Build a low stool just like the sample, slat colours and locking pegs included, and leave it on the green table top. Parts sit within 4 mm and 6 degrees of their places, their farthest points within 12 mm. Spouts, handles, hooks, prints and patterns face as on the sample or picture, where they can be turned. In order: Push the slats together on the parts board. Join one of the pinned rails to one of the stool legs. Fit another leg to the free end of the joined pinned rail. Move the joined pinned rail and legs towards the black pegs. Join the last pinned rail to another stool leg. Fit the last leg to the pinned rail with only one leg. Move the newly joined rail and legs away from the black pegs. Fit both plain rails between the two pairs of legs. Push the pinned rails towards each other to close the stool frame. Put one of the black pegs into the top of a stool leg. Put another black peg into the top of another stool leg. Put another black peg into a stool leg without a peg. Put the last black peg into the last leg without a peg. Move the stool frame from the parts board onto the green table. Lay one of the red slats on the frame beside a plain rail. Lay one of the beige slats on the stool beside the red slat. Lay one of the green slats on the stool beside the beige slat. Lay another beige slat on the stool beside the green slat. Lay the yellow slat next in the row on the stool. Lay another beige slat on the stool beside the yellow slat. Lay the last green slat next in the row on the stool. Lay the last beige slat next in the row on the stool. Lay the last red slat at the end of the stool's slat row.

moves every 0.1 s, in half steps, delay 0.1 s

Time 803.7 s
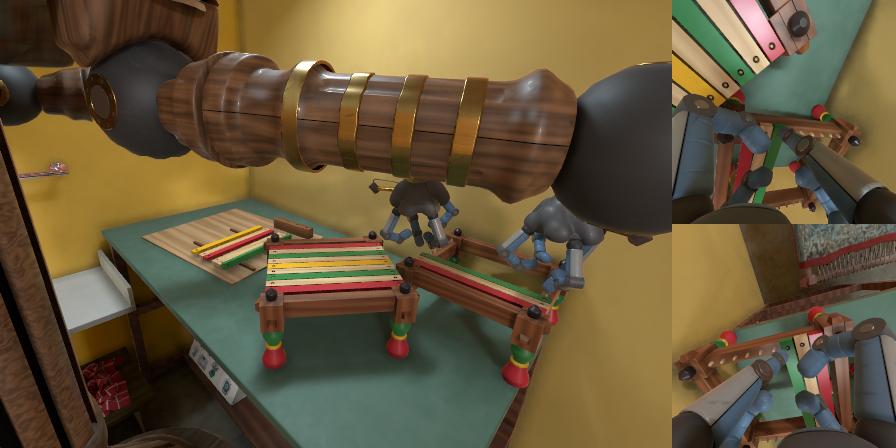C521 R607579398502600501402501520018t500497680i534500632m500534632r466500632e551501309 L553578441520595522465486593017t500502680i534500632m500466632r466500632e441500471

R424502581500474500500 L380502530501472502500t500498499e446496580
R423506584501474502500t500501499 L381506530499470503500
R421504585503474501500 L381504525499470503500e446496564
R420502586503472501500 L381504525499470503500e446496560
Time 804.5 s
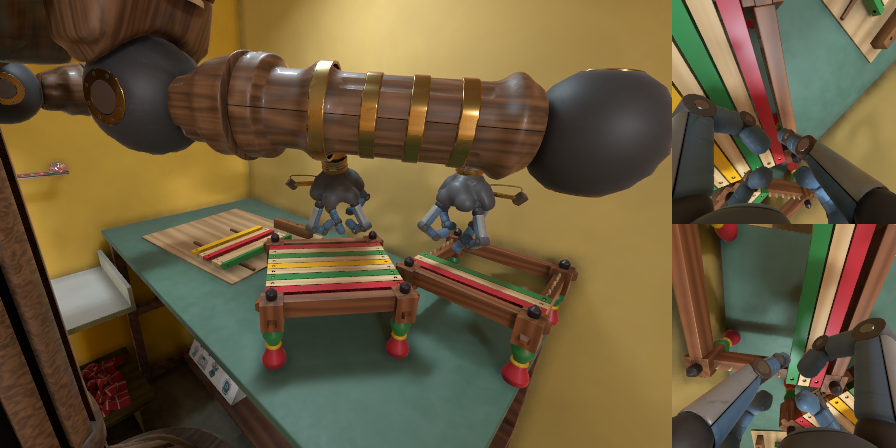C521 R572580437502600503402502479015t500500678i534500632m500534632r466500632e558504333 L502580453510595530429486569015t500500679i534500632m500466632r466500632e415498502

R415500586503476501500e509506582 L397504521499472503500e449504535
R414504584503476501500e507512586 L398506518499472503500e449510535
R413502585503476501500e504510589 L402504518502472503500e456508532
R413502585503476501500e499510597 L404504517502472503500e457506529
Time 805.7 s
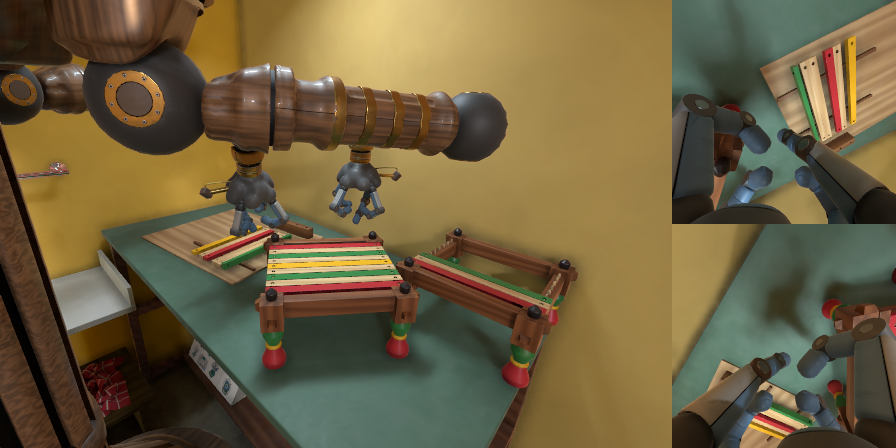C521 R515587494499600505428502430015t500500678i534500632m500534632r466500632e551508395 L442586466490595531403485517015t500500679i534500632m500466632r466500632e381497520

R409530576501478502500 L432530517501476502500
R409528576503478501500 L435530518501476502500
R407532572503478501500e443522587 L435534515501478502500
R406532570503480501500e438518585 L435534515501478502500
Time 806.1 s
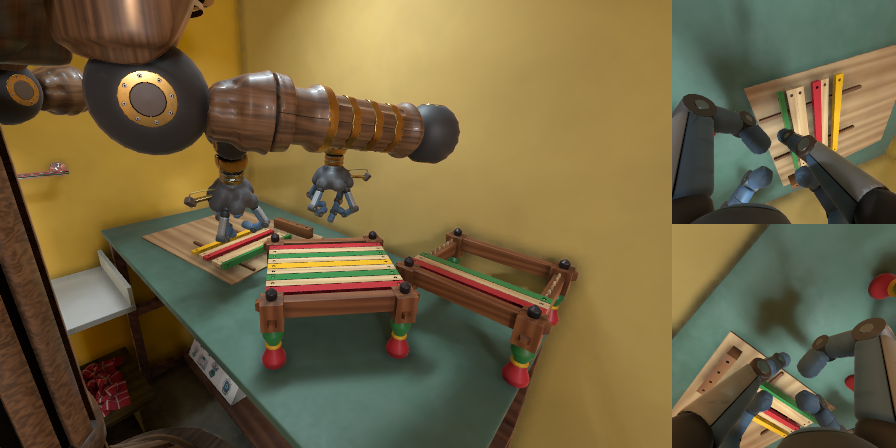C521 R495594511496600504442501419015t500500678i534500632m500534632r466500632e539514416 L427594470484594529401484498015t500500679i534500632m500466632r466500632e369503524

R408532569503480501500e430522585 L438532516501478502500
R407534568503480501500e426522580 L441532517501478502500
R406534566503480501500 L443534518500478500500
R406532566504480500500 L446534519500478500500e443514504
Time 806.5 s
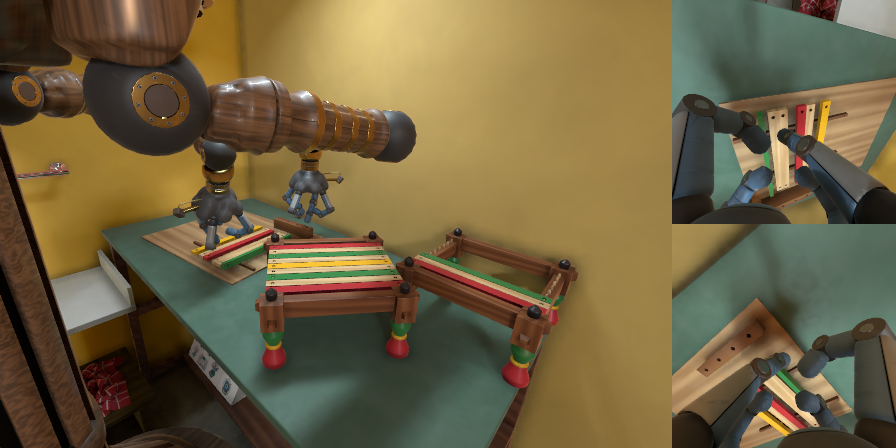C521 R474602527495600504455501411015t500500678i534500632m500534632r466500632e523518434 L413601474478594526403483481015t500500679i534500632m500466632r466500632e356508526

R406532566504480500500 L446532519501478502500
R407532563503480501500 L449532519501480502500
R413530558503482501500e401516560 L453530519500482500500
R424526549503484501500e410510548 L460524515500482500500
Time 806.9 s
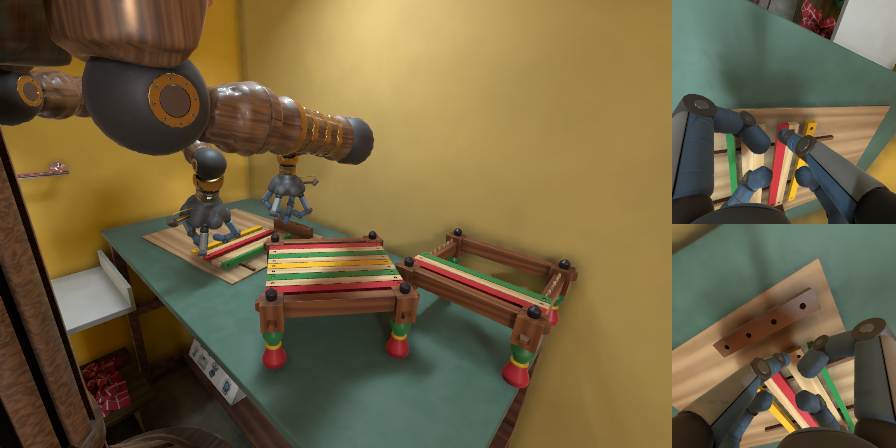C521 R453609542494600503470501405015t500500678i534500632m500534632r466500632e502522449 L402609479474594522408483466015t500500679i534500632m500466632r466500632e343511526

R448516534503488501500 L473516508501488502500
R471508518503494501500 L486510503501492502500
R490502508 L496504500
R500500500503500501500
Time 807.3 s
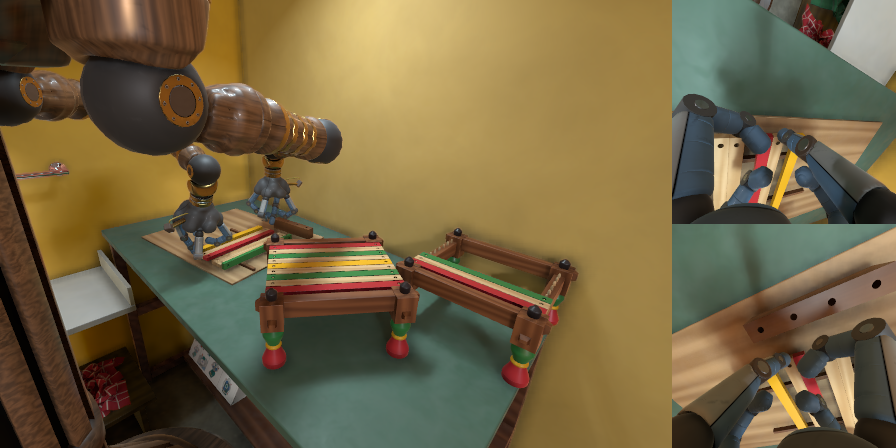C521 R442613549493600503477501403015t500500678i534500632m500534632r466500632e492524454 L396613481472594520411482458015t500500679i534500632m500466632r466500632e339512526

hold
hold
R502510499503500501500 L497512502500502500500
R504522500504502500500 L493524504501502502500
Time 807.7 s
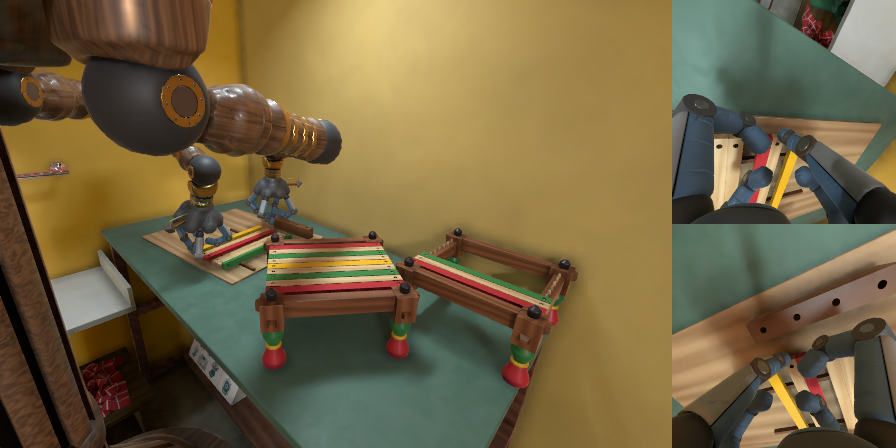C521 R442613549493600504477502403015t500500678i534500632m500534632r466500632e492524453 L396613481472594520411482458015t500500679i534500632m500466632r466500632e338513526

R505528497 L495528503
R502526495 L500526500
R498516492 L504516503
R494504490 L507504505
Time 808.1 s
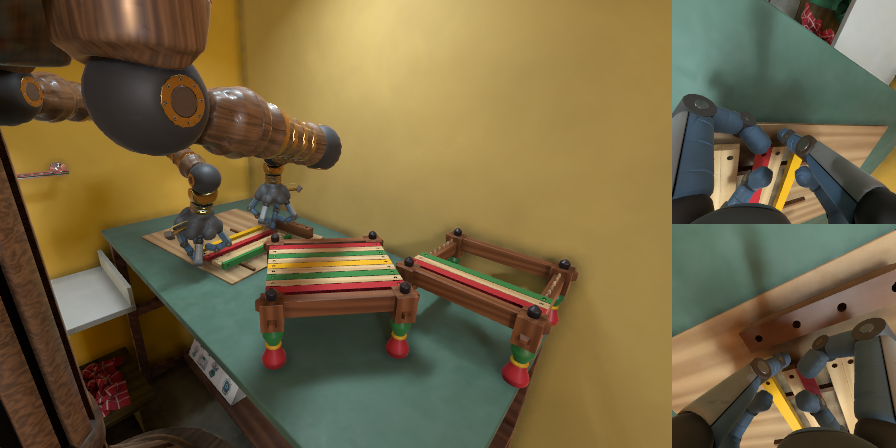C521 R443620549493600505476504403015t500500678i534500632m500534632r466500632e492528452 L395620482471593521411481458015t500500679i534500632m500466632r466500632e338516525

R492498486 L508498507
R492496486 L509498509
R493496488 L507498508e503492501
R497498490t500501500 L505498504
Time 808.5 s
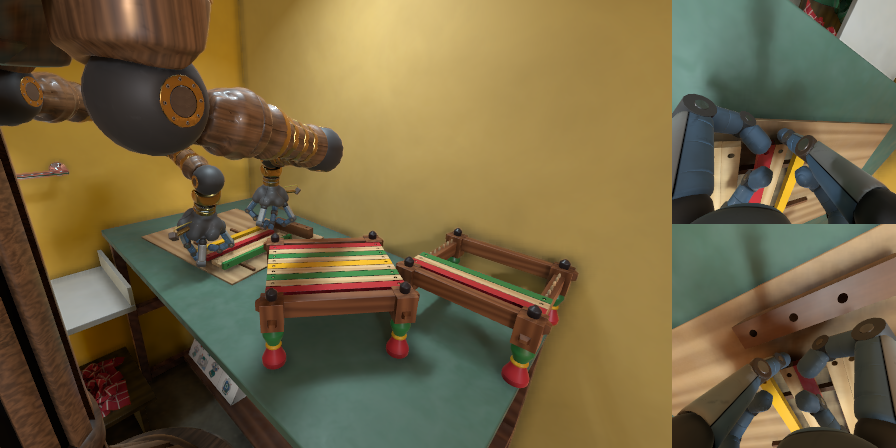C521 R441620547493600506476504403017t500498679i534500632m500534632r466500632e493528452 L397620484471593521411481458016t500501679i534500632m500466632r466500632e339515526

hold
Rt500504498 L503500501t500497498
Rt500505498 Lt500496498
Rt500505497
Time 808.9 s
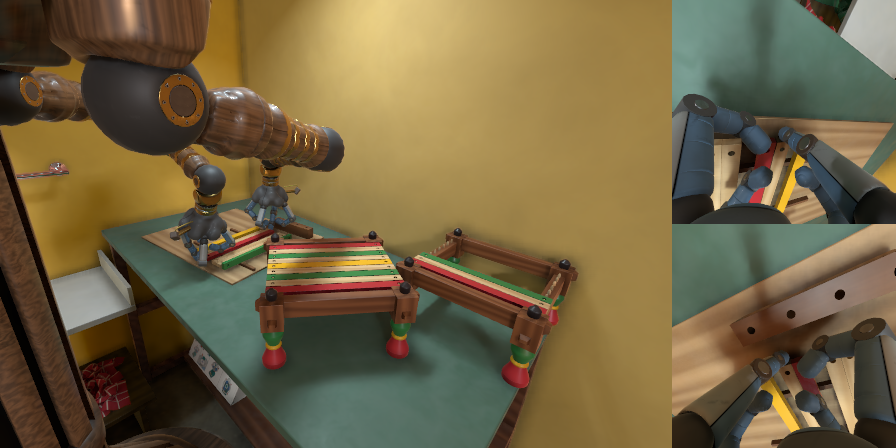C521 R441620546493600506476504403018t500497680i534500632m500534632r466500632e494528451 L397620485471593520411481459018t500503680i534500632m500466632r466500632e339515526

R497498495 L503496501t500495498
R497486495498500501500t500503498 L503484501t500495497
R501470493t500506497e502482503 L503470501502502499500
R516452484498504501500t500507496 L510452494502506499500
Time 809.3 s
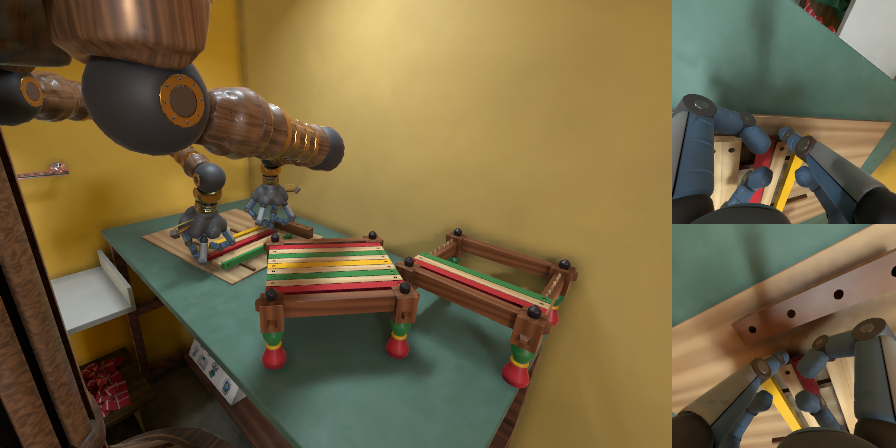C521 R441617546493600506476504403019t500496681i534500632m500534632r466500632e495526452 L397617485471594521411482459017t500502680i534500632m500466632r466500632e339513526

R538440470498508501500t500509495 L523440487500510500500t500494496
R564436455499514503500 L539438483500514500500e540462503
R582438443499518503500t500508496 L550438479502518499500t500493496
R590442436498520501500t500508495e588472444 L555440476502520499500
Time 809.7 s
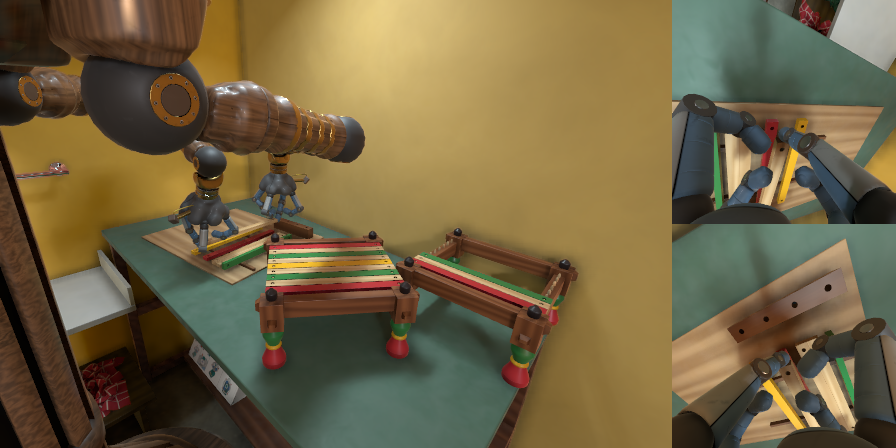C521 R455604538493600507466504406017t500498680i534500632m500534632r466500632e511520443 L404604481474594524407482469017t500502679i534500632m500466632r466500632e346505527

R590442436497520499500t500509495e579468445 L554440477501520502500
R588442435496520500500e575474438 L555440479500522500500t500492496
R587442433497520502500e574474431 L557442480502522499500t500492496
R587448431497522502500e568474430 L557448480502520499500
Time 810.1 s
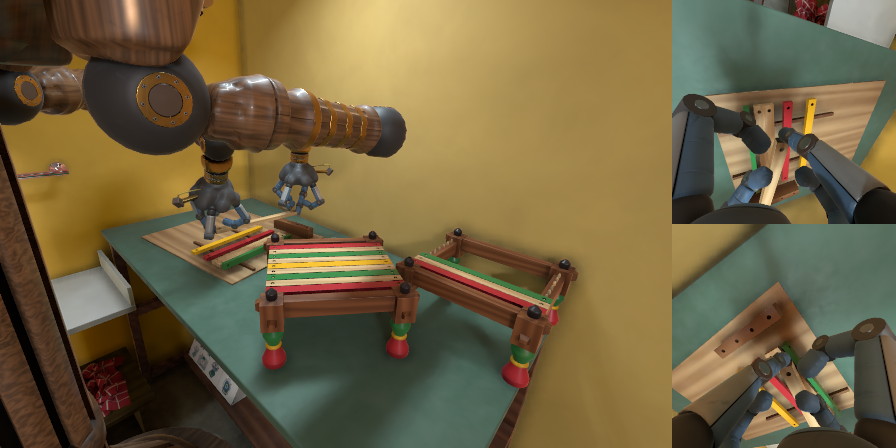C521 R475591525494600508452504412016t500499679i534500632m500534632r466500632e530513428 L416591477478594528403482484017t500502680i534500632m500466632r466500632e359498526

R592452431498522501500t500508495e563476428 L562452479502522499500t500491495
R591458429498522501500e561482420 L564458480500522500500
R592464426497522502500t500508495e553486422 L566462479500522500500
R591470424496522500500e551488414 L567466481502524499500
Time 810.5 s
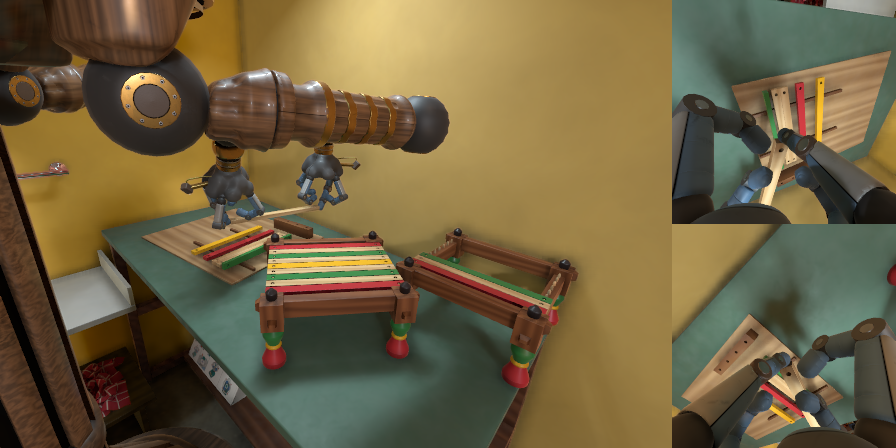C521 R496582510495600508437504422015t500499679i534500632m500534632r466500632e544508410 L430582472482594531402481500015t500500679i534500632m500466632r466500632e372493523

R590474423497522499500t500508495e545492416 L568474483502524499500t500492495
R589480421498524501500t500508495e542492410 L571480483501524497500
R589484421498524501500e536492409 L574482481501524497500
R588490419498524501500t500509495e530498410 L576488480501526497500
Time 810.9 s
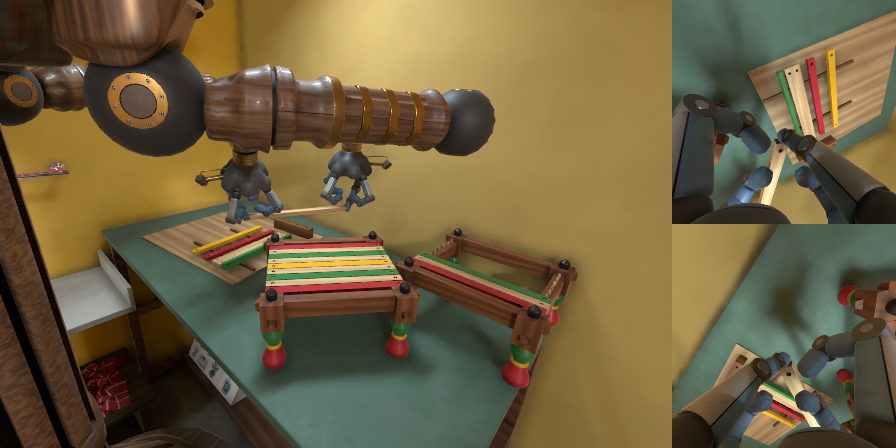C521 R518578493497600509424504435015t500499679i534500632m500534632r466500632e554506388 L445578468488593534403481518015t500500679i534500632m500466632r466500632e384490519

R588492419498524501500e524500411 L578490484501526497500
R588496419498524501500e520500409 L578494484501524497500
R587496417498524501500e515498416 L583494484501526497500
R584496417497526499500e511502416 L584496483501526497500
